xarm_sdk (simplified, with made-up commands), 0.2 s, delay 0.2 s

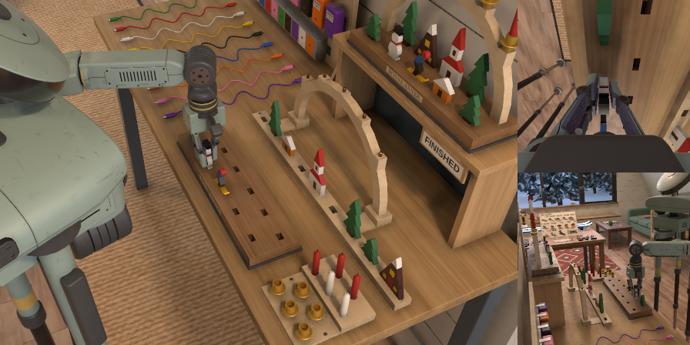R 601 112 67, 0 0 -100, 93 -37 0, 18. Base. Camera -88 -684 1004, 53 49 -69, 68 -73 1
arm.set_servo_cartesian([601.1, 111.7, 67.4, 179.8, 0.1, 68.0])
arm.set_gripper_position(128)
base.move(0.0, 0.0, 0.0)

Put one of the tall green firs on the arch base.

arm.set_servo_cartesian([607.6, 131.0, 91.7, 179.8, 0.1, 68.0])
arm.set_gripper_position(199)
base.move(-0.1, 0.0, 0.0)
